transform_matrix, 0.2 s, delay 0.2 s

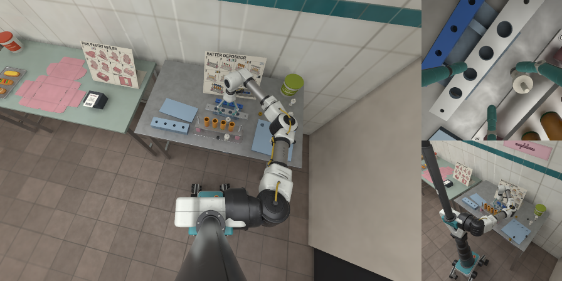R 653 -120 95, -1 0 -100, -99 15 1, 84, tips 0 -49 200, 42 24 200, -42 24 200. Base. Head 0 69. Camera 39 -7 1095, 36 0 -93, 0 -100 0
matrix: -0.151 -0.988 -0.014 0.653 -0.989 0.151 0.002 -0.120 0.000 0.014 -1.000 0.095; gripper: 0.084; thumb: 0.000 -0.049 0.200; index: 0.042 0.024 0.200; middle: -0.042 0.024 0.200
base: 0.000 0.000 0.000
head: 0.000 1.198

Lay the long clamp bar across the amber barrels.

matrix: -0.281 -0.960 0.001 0.675 -0.960 0.281 -0.007 -0.118 0.006 -0.003 -1.000 0.066; middle: -0.041 0.024 0.199
